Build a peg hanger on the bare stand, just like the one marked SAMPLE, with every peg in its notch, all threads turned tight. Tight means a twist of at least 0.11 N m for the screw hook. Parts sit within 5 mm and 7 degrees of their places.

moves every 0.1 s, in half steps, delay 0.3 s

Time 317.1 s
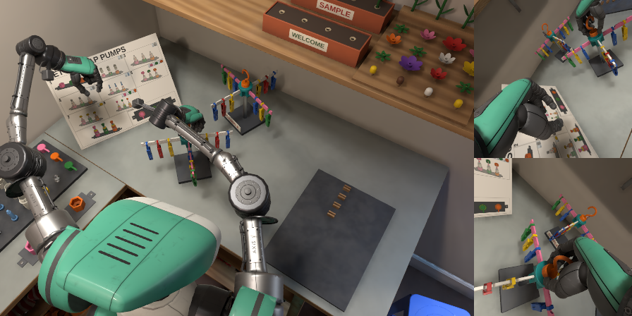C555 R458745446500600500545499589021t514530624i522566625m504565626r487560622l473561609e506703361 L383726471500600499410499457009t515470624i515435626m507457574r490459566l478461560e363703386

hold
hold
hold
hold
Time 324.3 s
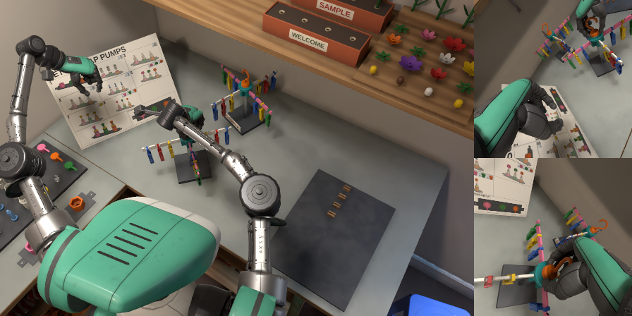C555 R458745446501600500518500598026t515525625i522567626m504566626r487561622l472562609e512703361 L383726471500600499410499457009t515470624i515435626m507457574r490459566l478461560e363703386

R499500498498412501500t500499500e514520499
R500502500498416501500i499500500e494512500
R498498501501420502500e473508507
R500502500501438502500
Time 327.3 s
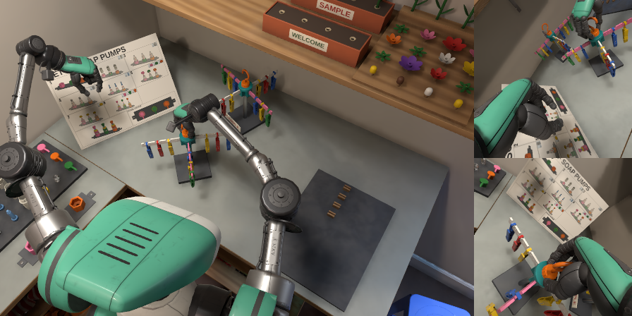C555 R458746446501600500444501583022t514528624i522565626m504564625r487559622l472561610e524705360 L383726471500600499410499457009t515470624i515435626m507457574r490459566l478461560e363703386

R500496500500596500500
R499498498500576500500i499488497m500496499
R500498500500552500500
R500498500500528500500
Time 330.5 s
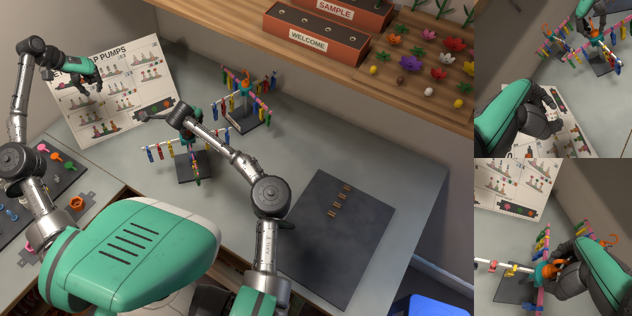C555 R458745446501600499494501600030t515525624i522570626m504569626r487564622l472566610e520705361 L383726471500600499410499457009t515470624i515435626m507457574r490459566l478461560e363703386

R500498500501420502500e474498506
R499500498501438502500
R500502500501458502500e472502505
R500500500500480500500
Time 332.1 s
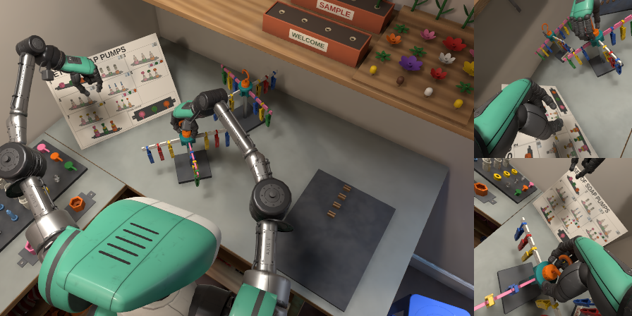C555 R458746446500600499416501554035t515521624i522572625m504572625r487573622l472574610e518709362 L383726471500600499410499457009t515470624i515435626m507457574r490459566l478461560e363703386

hold
hold
Rt500502500i499498500m500498500r500497499l501499500
R500500500500502500500t500505500i499495500m500495500r500494499l501496500
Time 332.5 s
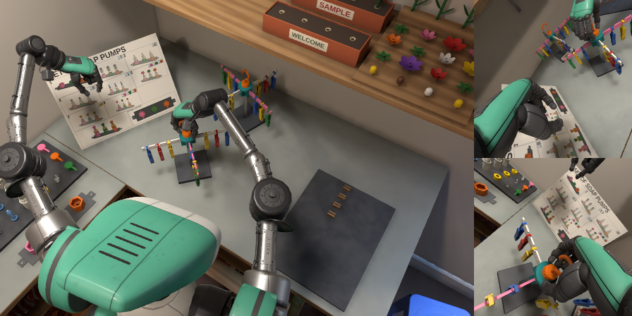C555 R458746446500600499416501554035t515521624i522572625m504572625r487573622l472574610e518709362 L383726471500600499410499457009t515470624i515435626m507457574r490459566l478461560e363703386

R500500500500506500500i500495500m500495500r500494500
R500498500500508500500t500504500i500495500m500495500r500495500l500496500
R502498499502510499500t500503500i500495500m500495500r500495500l500496500
R500498500502516499500t500503500i500495500m500495500r500495500l500495500
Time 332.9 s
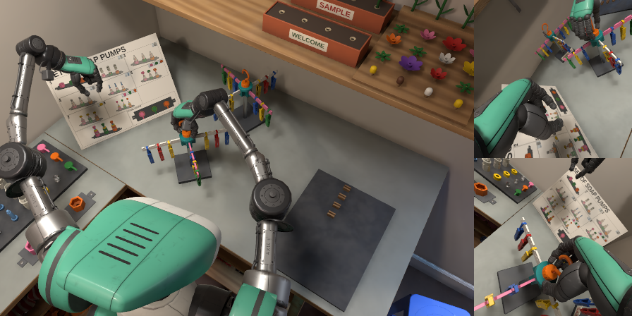C555 R458746446500600499416501554032t515523624i521570625m504570625r487570621l473573610e518709362 L383726471500600499410499457009t515470624i515435626m507457574r490459566l478461560e363703386

R500498500500536500500t500499500i500499500m500494500r500495500l500495500
R500498500500558500500t501506499i500497499m500499499r500496500l500494500
R501498497500574500500t502513497i500494498m500498498
R500500496500582500500t502519495i500491498m501497498e505466491
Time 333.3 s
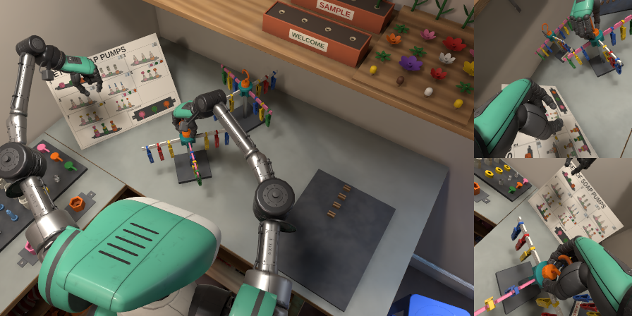C555 R458746446500600500420501560024t515526624i521565626m504564626r487564621l473568610e520709362 L383726471500600499410499457009t515470624i515435626m507457574r490459566l478461560e363703386

R499498498500590500500t502516495i499491497e481484501
R498498501500596500500t502516496i499489497m500494498r500498500l500498500e460498507
R498498501501598502500i499488497m500493498
R500496500501596502500e429498507
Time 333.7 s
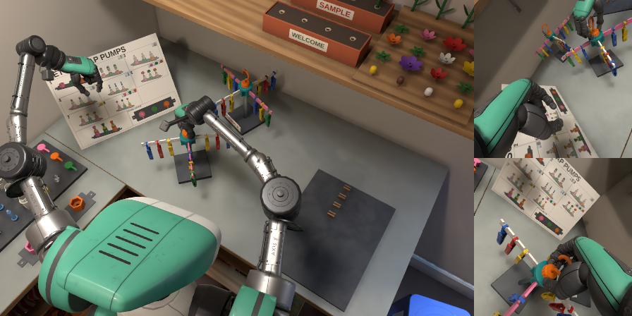C555 R459746446501600500457501590021t515528624i522565626m504564625r487560621l473562610e524702360 L383726471500600499410499457009t515470624i515435626m507457574r490459566l478461560e363703386

R500496500500576500500
R500498500499552498500
R502498499499528498500
hold
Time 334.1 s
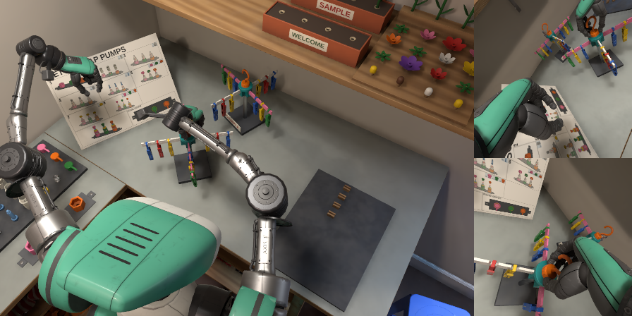C555 R458745446500600500522500598021t515528624i521565626m504563626r487558621l472560610e514702361 L383726471500600499410499457009t515470624i515435626m507457574r490459566l478461560e363703386

hold
hold
hold
hold
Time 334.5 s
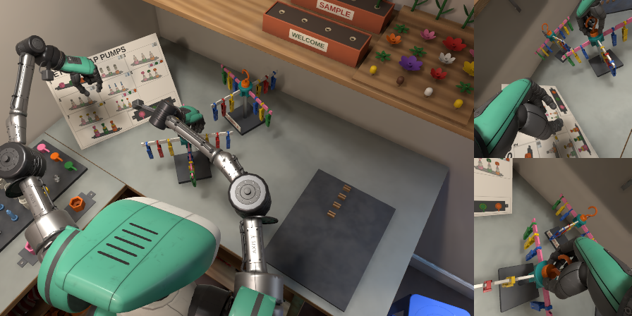C555 R458745446501600500545499589021t515528624i521565626m504563626r487558621l472560610e506702361 L383726471500600499410499457009t515470624i515435626m507457574r490459566l478461560e363703386

hold
hold
hold
hold
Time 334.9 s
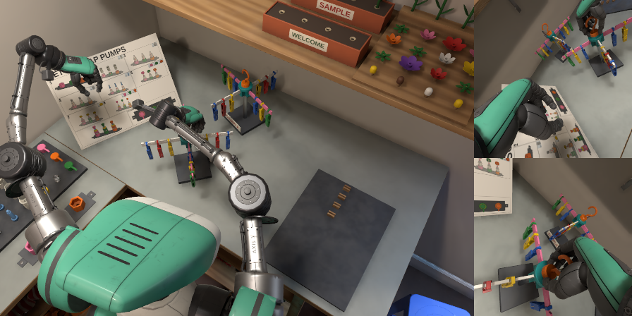C555 R458745446501600500545499589021t515528624i521565626m504563626r487558621l472560610e506702361 L383726471500600499410499457009t515470624i515435626m507457574r490459566l478461560e363703386

hold
hold
hold
Rt501512497i499493498m500496499
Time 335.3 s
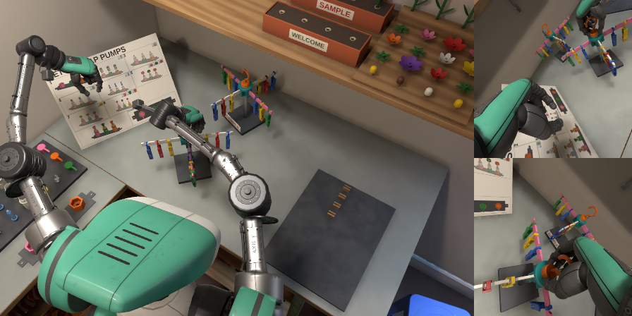C555 R458745446501600500545499589021t515528624i521565626m504563626r487558621l472560610e506702361 L383726471500600499410499457009t515470624i515435626m507457574r490459566l478461560e363703386

R499498498500496500500t500503499i500498499m500499499
R499498498501484502500t500499500i500501500m500501500r500501500l500501500
R499498498501470502500t500499500i500501500m500501500r500502500l500502500
R499498498500446500500t500498500i500502500m500502500r500503500l500503500
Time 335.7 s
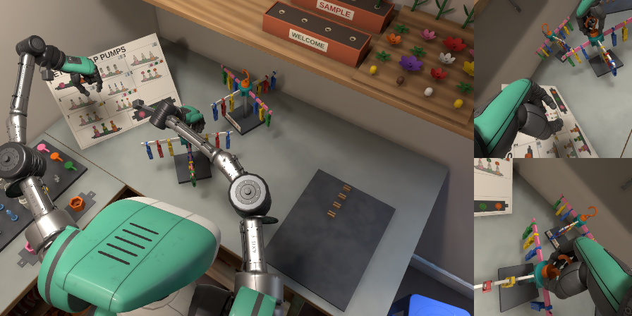C555 R458745446501600500545499589021t515528624i521565626m504563626r487558621l472560610e506702361 L383726471500600499410499457009t515470624i515435626m507457574r490459566l478461560e363703386

R499498498500422500500t500498500i500502500m500503500r500503500l500503500
R501500497500410500500t500494500i500506500m500508500r500508500l500508500
R501500497500408500500t500496500m500507500r500511500l500512500
R500500500500410500500i500503499m500504499r500510500l500509500e533526497
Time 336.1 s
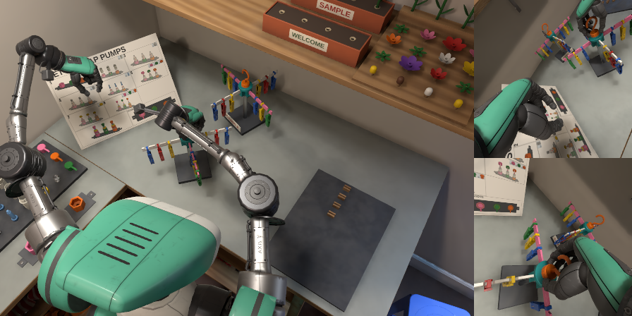C555 R458745446501600500525500597025t515526624i521567626m504565626r487560621l472562610e513703361 L383726471500600499410499457009t515470624i515435626m507457574r490459566l478461560e363703386

R500500500501412502500l500506499e515516500
R500502500501416502500e495510504
R502502499498422501500l500501500e473508507
R500500500500438500500t500501500
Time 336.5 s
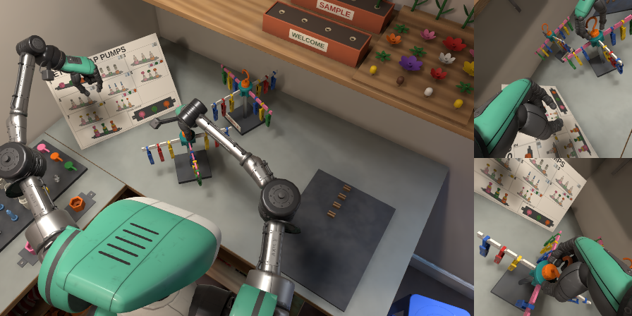C555 R458746446501600499463501593036t515521624i522572626m504572626r487570621l472573610e524708361 L383726471500600499410499457009t515470624i515435626m507457574r490459566l478461560e363703386

R500500500501458502500e472504505
R499500498501480502500
R501500497500494500500
hold
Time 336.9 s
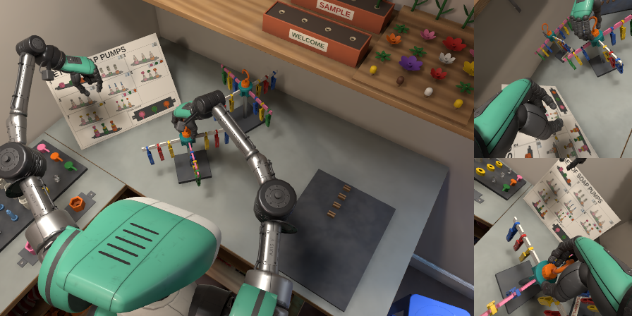C555 R458746446500600499421501561036t515521624i522572625m504572625r487572621l472575609e520710362 L383726471500600499410499457009t515470624i515435626m507457574r490459566l478461560e363703386

hold
hold
hold
R501498502
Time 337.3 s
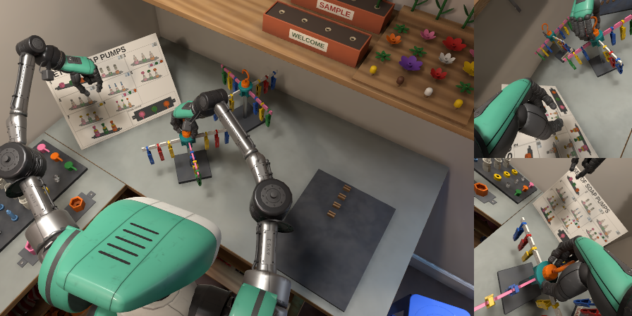C555 R458746446500600499415500553035t515522624i522572625m504572625r487572621l472575610e518710362 L383726471500600499410499457009t515470624i515435626m507457574r490459566l478461560e363703386

hold
hold
hold
hold
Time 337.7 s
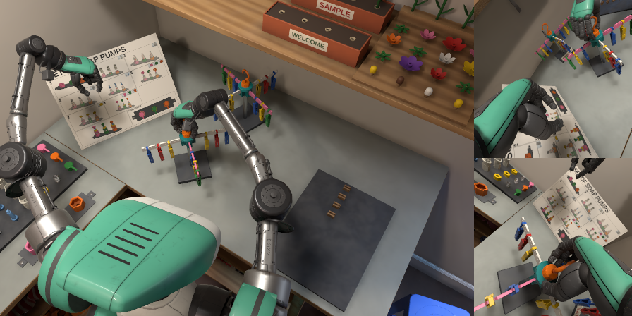C555 R458746446500600499416500554035t515522624i522572625m504572625r487572621l472575610e518710362 L383726471500600499410499457009t515470624i515435626m507457574r490459566l478461560e363703386

hold
hold
hold
hold
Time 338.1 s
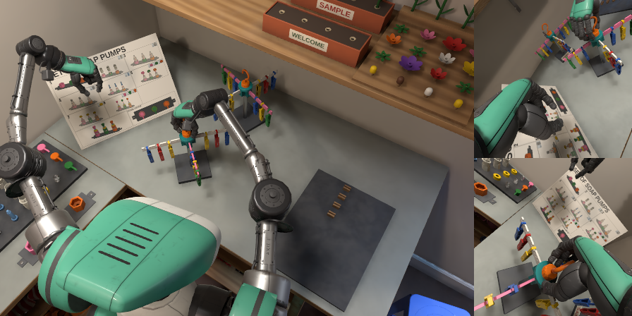C555 R458746446500600499416500554035t515522624i522572625m504572625r487572621l472575610e518710362 L383726471500600499410499457009t515470624i515435626m507457574r490459566l478461560e363703386

hold
R502500499
hold
hold
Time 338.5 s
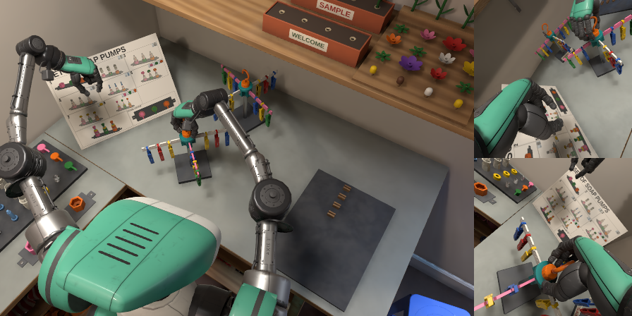C555 R458746446500600499416500554035t515522624i522572625m504572625r487572621l472575610e518710362 L383726471500600499410499457009t515470624i515435626m507457574r490459566l478461560e363703386

Rt500504500i499497500m500496500r500496500l500497500
R500498500500502500500t500505500i499496500m500495500r500495500l500496500
R500498500500506500500t500505500r500495500l500496500
R500498500500508500500t500505500i500496500m500495500r500495500l500495500
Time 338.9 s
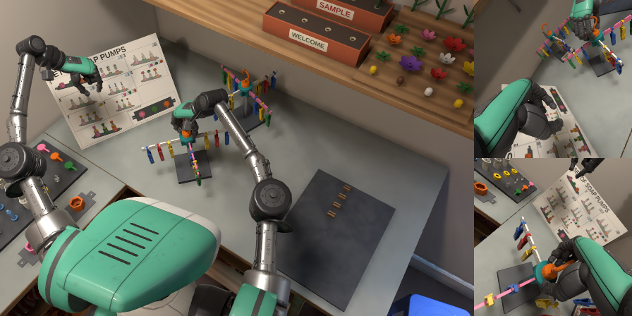C555 R458746446500600499416500554035t515522624i522572625m504572625r487572621l472575610e518710362 L383726471500600499410499457009t515470624i515435626m507457574r490459566l478461560e363703386

R499500498500510500500t500505500i500496500m500495500r500495500l500495500
R499500498502516499500t500499500i500499500m500495500r500495500l500495500
R500498500501536497500t501503499m501500500l500495500
R500498500499558498500t501510497i500496499m501499499
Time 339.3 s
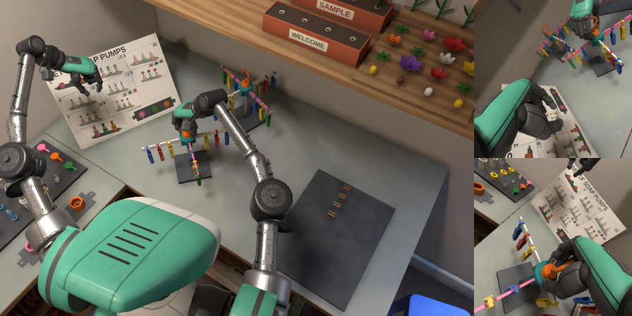C555 R458746446500600499417500556026t515527625i521568625m504567625r487567621l472570610e519710362 L383726471500600499410499457009t515470624i515435626m507457574r490459566l478461560e363703386

R499498498500574500500t502515496i500495499m500498499
R499498498501584502500t501515496i500493498m500496498e507466491
R499498498501590502500t502515496i500492498m500495498e485478500
R498498501500594500500t502516496i499491498e463492504
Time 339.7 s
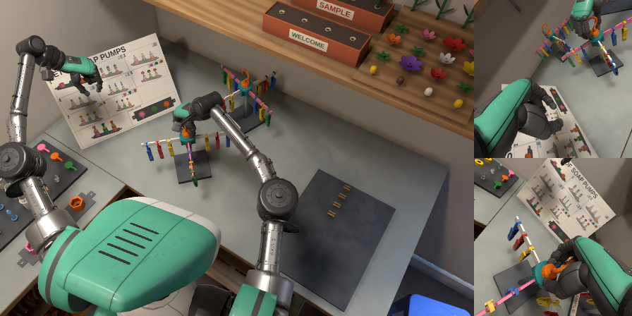C555 R458746446501600499433501574024t515527624i521567625m504565626r487562621l472564610e523707361 L383726471500600499410499457009t515470624i515435626m507457574r490459566l478461560e363703386

R498498501500598500500
R498496501500596500500m500494498r500499500
R500496500500576500500e428504507
R500498500500552500500
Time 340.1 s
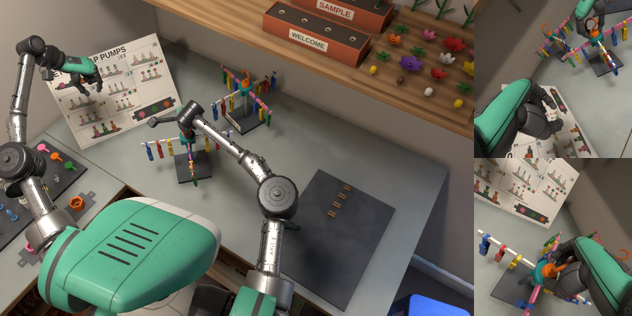C555 R459746446501600500488500599022t515530624i521567625m504565625r487562621l472563610e521702360 L383726471500600499410499457009t515470624i515435626m507457574r490459566l478461560e363703386

R502500499500528500500
hold
hold
hold
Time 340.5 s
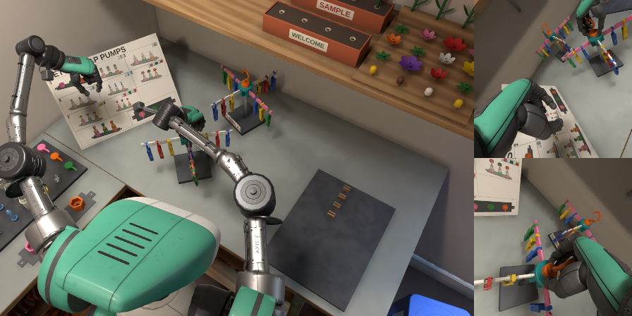C555 R458745446500600500541499591021t515530624i521567625m504565625r487561621l472563610e508703361 L383726471500600499410499457009t515470624i515435626m507457574r490459566l478461560e363703386

hold
hold
hold
hold
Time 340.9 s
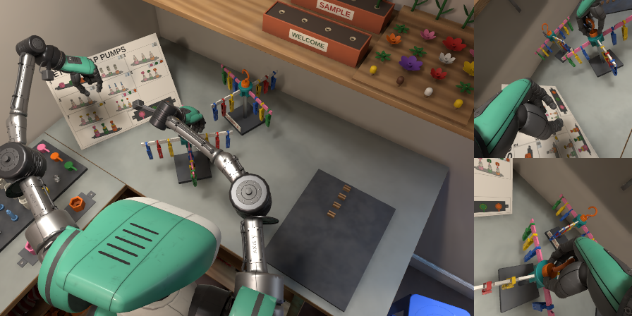C555 R458745446501600501545499589021t515530624i521567625m504565625r487561621l472563610e507703361 L383726471500600499410499457009t515470624i515435626m507457574r490459566l478461560e363703386

hold
hold
hold
Rt501515495i500490497
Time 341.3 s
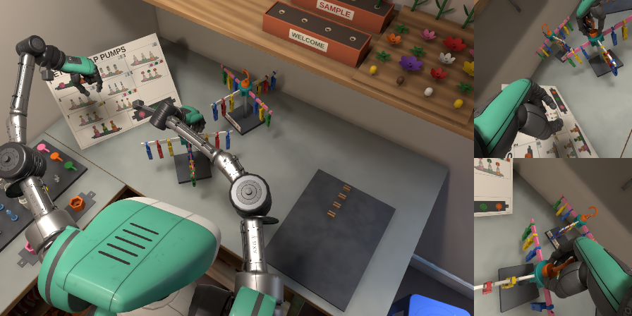C555 R458745446501600501545499589021t515530624i521567625m504565625r487561621l472563610e507703361 L383726471500600499410499457009t515470624i515435626m507457574r490459566l478461560e363703386

hold
Rt501511497i500493498m501496498
Rt500503500i500498500m500499500
R500498500500496500500t500499500i499501500m500501500r500501500l500501500
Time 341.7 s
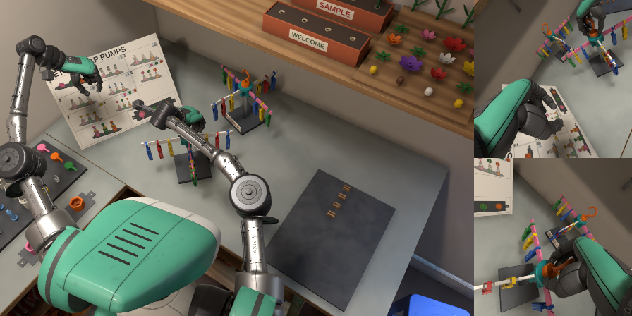C555 R458745446501600501545499590021t515530624i521567625m504565625r487561621l472563610e507703361 L383726471500600499410499457009t515470624i515435626m507457574r490459566l478461560e363703386

R500498500500484500500t500499500i499502500m500502500r500502500l500502500
R500498500500466500500t500499500i500503500m500502500r500503500l500503500
R501498497500442500500t500499500i500503500m500503500r500503500l500503500
R501500497500422500500t500494500i500504500m500505500r500507500l500507500
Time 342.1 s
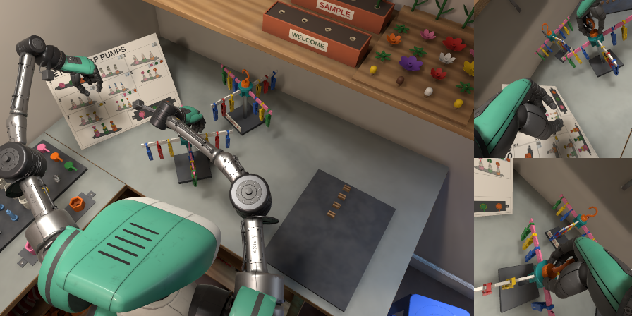C555 R458745446501600501544499590024t515528625i521568626m504566626r487561621l472563610e507703361 L383726471500600499410499457009t515470624i515435626m507457574r490459566l478461560e363703386

R501500497500410500500t500494500i500502500m500504500r500509500l500509500
R502500499500408500500
R502500499498410501500t500499500e533520496
R500502500499412503500e513510499
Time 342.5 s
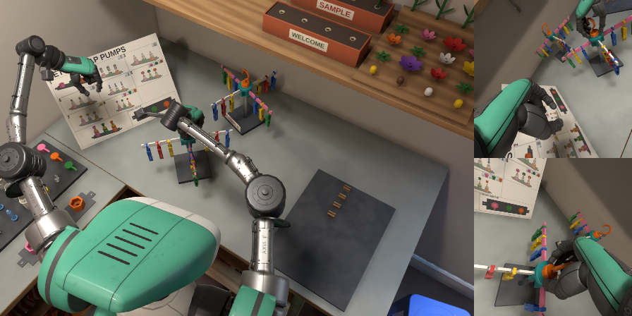C555 R458746446501600500509500600030t515526625i521571626m504570625r487565621l472567610e517704361 L383726471500600499410499457009t515470624i515435626m507457574r490459566l478461560e363703386

R500500500501416502500i500499500e494506502
R500502500501422502500e473510509
R500498500501440502500
R499500498500460500500
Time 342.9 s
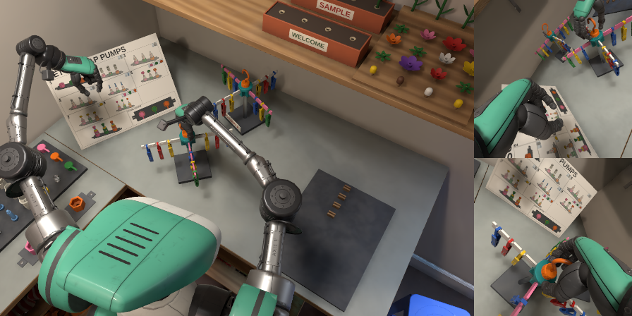C555 R458746446501600499448501585036t515521625i521572626m504572625r487572621l472575610e524709361 L383726471500600499410499457009t515470624i515435626m507457574r490459566l478461560e363703386

R499500498500480500500
hold
hold
hold
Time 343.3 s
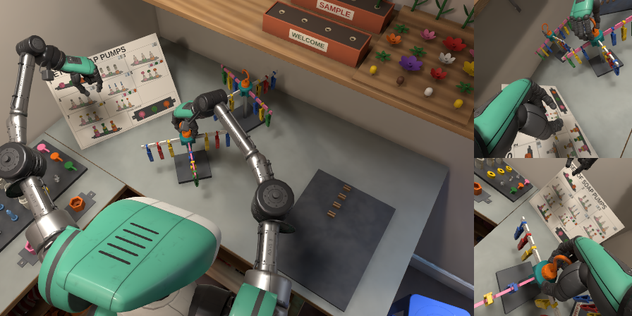C555 R458746446500600499417500555035t515522625i521572626m504572625r487572621l472575610e519711362 L383726471500600499410499457009t515470624i515435626m507457574r490459566l478461560e363703386

hold
hold
hold
hold
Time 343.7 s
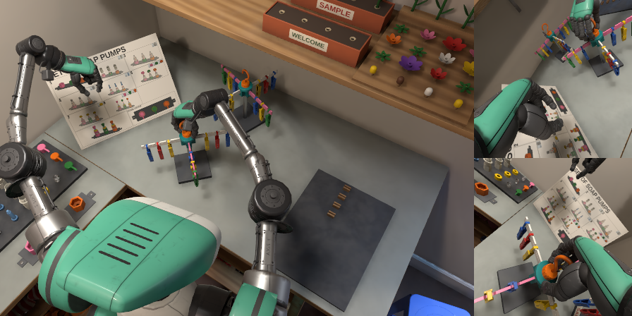C555 R458746446500600499415500553035t515522625i521572626m504572625r487572621l472575610e518711362 L383726471500600499410499457009t515470624i515435626m507457574r490459566l478461560e363703386

hold
R500498500500502500500t500506500i500495500m500495500r500495500l501496500
R500498500500504500500
R500498500500506500500t500506500i500494500m500495500r500495500l500496500
R500500500500508500500t500505500i500494500m500495500r500495500l500495500
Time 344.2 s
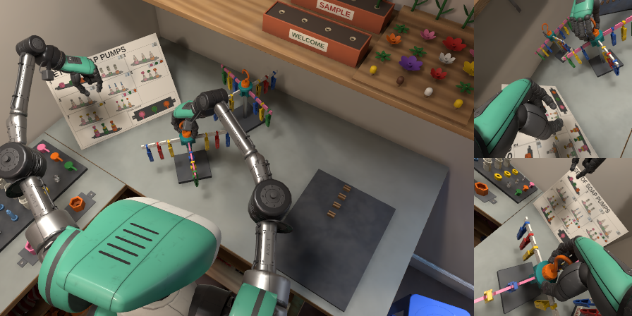C555 R458746446500600499415500553035t515522625i521572626m504572625r487572621l472575610e518711362 L383726471500600499410499457009t515470624i515435626m507457574r490459566l478461560e363703386

R500500500499510498500t500500499i500499500m500495500r500495500
R502500499499516498500m500495500r500495500l500495500
R502500499500536500500t500503499i500496499m500499499r500494500l500493500e527480493
R500498500502556499500t501511498i500492498m500499499l500493500
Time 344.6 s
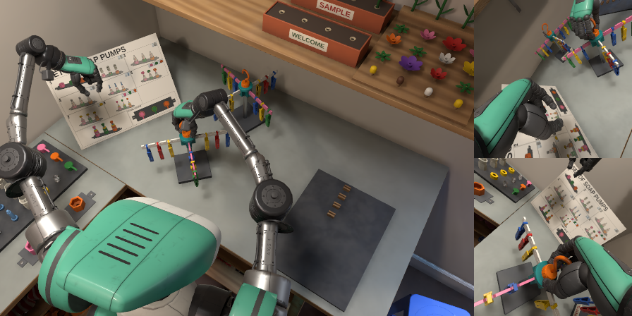C555 R458746446500600499417500556025t515527625i521567626m504566625r487566621l472570610e519711362 L383726471500600499410499457009t515470624i515435626m507457574r490459566l478461560e363703386

R499496498502574499500t502516497i500490498m500499499
R499496496500584500500t502516497m501497499e505466491
R499496498501590502500t503516496i499489497m501496498e488482498
R497498499501594502500t503516495i499487496m501495498
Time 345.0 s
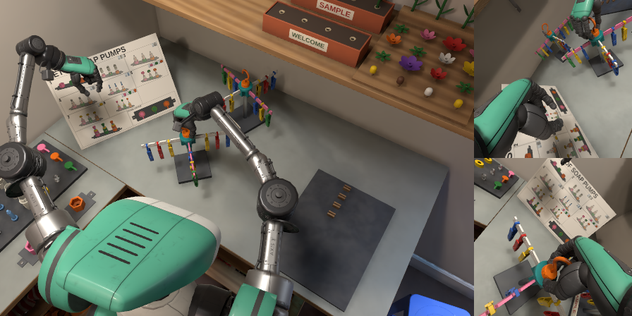C555 R458746446501600499433501574022t514527624i521566626m504564625r487560622l472562610e523707361 L383726471500600499410499457009t515470624i515435626m507457574r490459566l478461560e363703386

R498496501500598500500e440494507
R500496500500596500500m500495498
R500496500500576500500
R500496500500552500500
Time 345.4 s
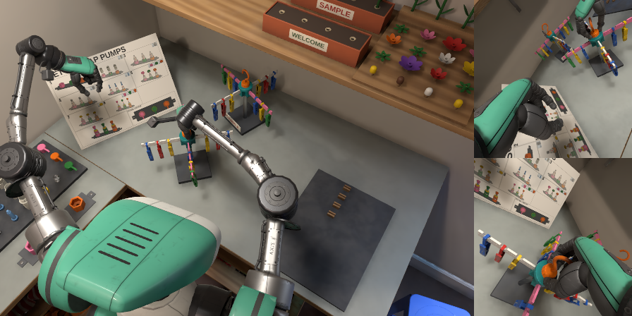C555 R458746446500600500488500599020t514529624i521566626m504564625r487559622l472560610e521702360 L383726471500600499410499457009t515470624i515435626m507457574r490459566l478461560e363703386

R500498500500528500500
hold
hold
hold
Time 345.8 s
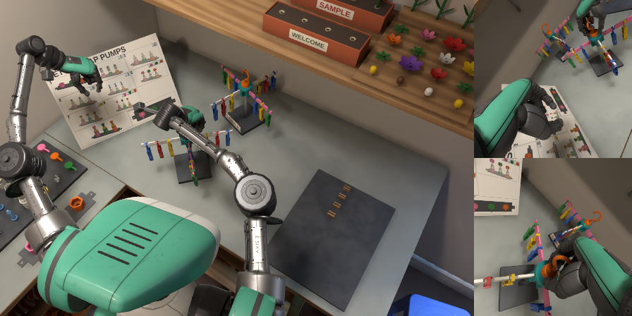C555 R458746446500600500540499592020t514529624i521566626m504563625r487559621l472560610e508702361 L383726471500600499410499457009t515470624i515435626m507457574r490459566l478461560e363703386

hold
hold
hold
hold
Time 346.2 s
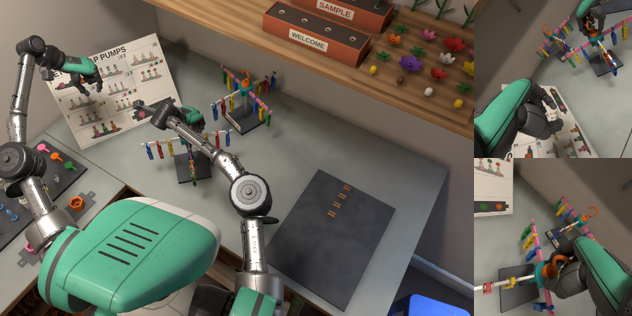C555 R458746446500600501544499590020t514529624i521566626m504563625r487559621l472560610e507702361 L383726471500600499410499457009t515470624i515435626m507457574r490459566l478461560e363703386

hold
Rt504516495
hold
hold
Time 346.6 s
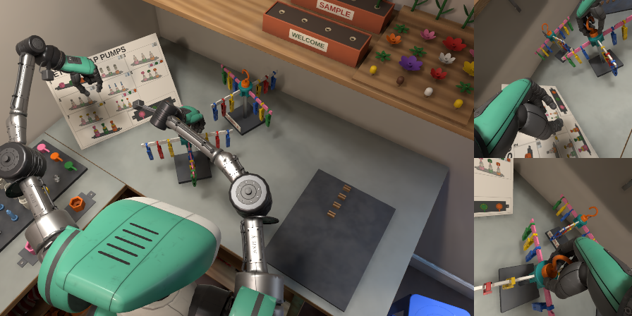C555 R458746446500600501544499590020t514529624i521566626m504563625r487559621l472560610e507702361 L383726471500600499410499457009t515470624i515435626m507457574r490459566l478461560e363703386

hold
Rt503513497i499490497m500497499
R500498500500496500500t501505499i500496499m500499500
R499496498499484498500t500499500i500501500m500501500
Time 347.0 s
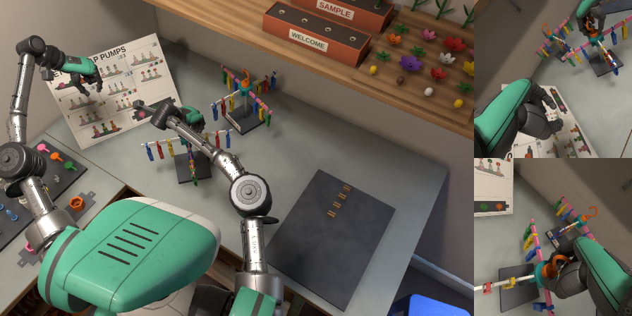C555 R458746446500600500544499590020t515529624i521566626m504563625r487559621l472560610e507702361 L383726471500600499410499457009t515470624i515435626m507457574r490459566l478461560e363703386

R499498498499470498500t500499500i500501500r500502500l500502500
R499498498500446500500t500499500i500502500m500502500r500503500l500503500
R501498497501424502500t500498500i500502500m500503500r500504500l500504500
R501498497501410502500t500495500i500505500m500506500r500506500l500506500
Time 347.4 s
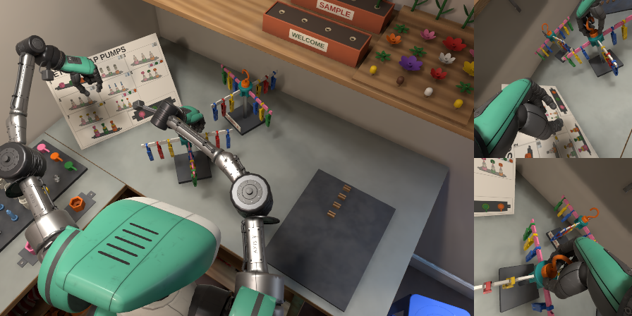C555 R458746446501600500542499591021t515528624i521566626m504563625r487559621l472560610e508702361 L383726471500600499410499457009t515470624i515435626m507457574r490459566l478461560e363703386

R502498499500408500500t499494500m500508500r500511500l500511500e554526496
R500500500500410500500t500496500i500503499m500505500
R500500500498412501500t500499500i500500499l500507499e513520499
R500502500498416501500e493516503
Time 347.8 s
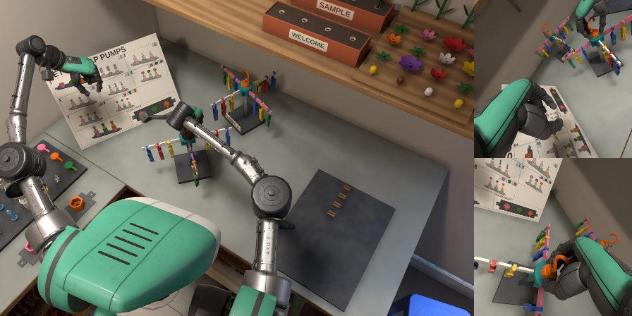C555 R458746446501600500494500600028t515525624i521570626m504567625r487563621l472564610e520705361 L383726471500600499410499457009t515470624i515435626m507457574r490459566l478461560e363703386

R500500500501422502500l500501500e475508508
R500502500501438502500
R500500500501458502500e471498503
R499502498500478500500
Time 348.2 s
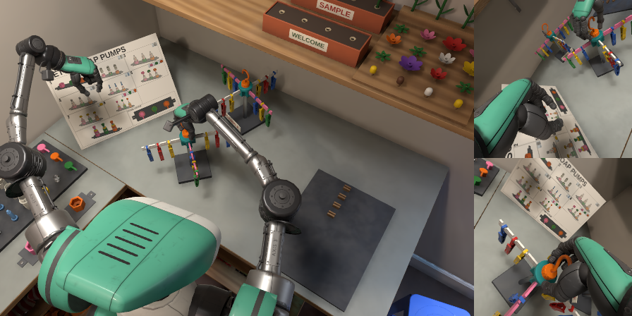C555 R458746446501600499437502578035t515522624i521572625m504572625r487572622l472574609e523709361 L383726471500600499410499457009t515470624i515435626m507457574r490459566l478461560e363703386

R502498499
hold
hold
hold
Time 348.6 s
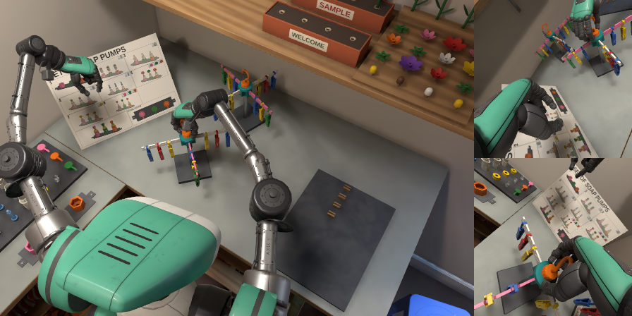C555 R458746446500600499415500553035t515522624i521572625m504572625r487572622l472574609e518710362 L383726471500600499410499457009t515470624i515435626m507457574r490459566l478461560e363703386

hold
hold
hold
hold
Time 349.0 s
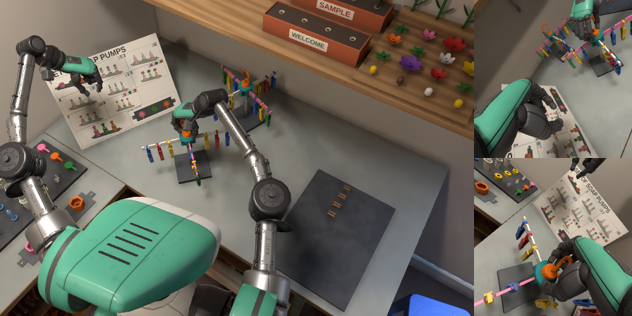C555 R458746446500600499415501553035t515522624i521572625m504572625r487572622l472574609e518710362 L383726471500600499410499457009t515470624i515435626m507457574r490459566l478461560e363703386

hold
hold
hold
hold
